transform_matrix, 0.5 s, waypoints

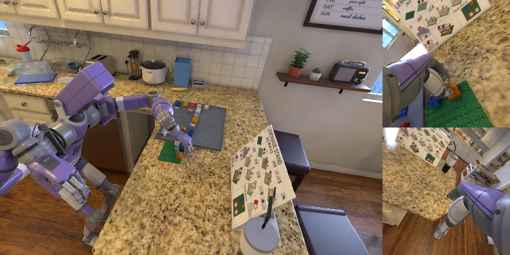R 380 -335 245, 0 0 -100, 100 0 0, 96, tips 15 -12 123, 21 106 124, 4 106 125, -13 107 122. L 602 149 44, -1 -1 -100, -99 -13 1, 28, tips 14 -25 124, 24 -68 125, 6 -68 125, -10 -40 66. Base. Camera 811 -610 782, -18 79 -58, 96 27 8
right matrix: 0.000 1.000 0.003 0.380 1.000 0.000 0.000 -0.335 0.000 0.003 -1.000 0.245; gripper: 0.096; thumb: 0.015 -0.012 0.123; index: 0.021 0.106 0.124; middle: 0.004 0.106 0.125; ring: -0.013 0.107 0.122
left matrix: 0.126 -0.992 -0.014 0.602 -0.992 -0.126 -0.012 0.149 0.010 0.015 -1.000 0.044; gripper: 0.028; thumb: 0.014 -0.025 0.124; index: 0.024 -0.068 0.125; middle: 0.006 -0.068 0.125; ring: -0.010 -0.040 0.066
base: 0.000 0.000 0.000

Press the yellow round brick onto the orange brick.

right matrix: 0.000 1.000 0.001 0.382 1.000 0.000 0.000 -0.335 0.000 0.001 -1.000 0.245
left matrix: 0.126 -0.992 0.006 0.589 -0.992 -0.126 0.004 0.157 -0.003 -0.006 -1.000 0.079; thumb: 0.015 -0.025 0.125; middle: 0.006 -0.069 0.126
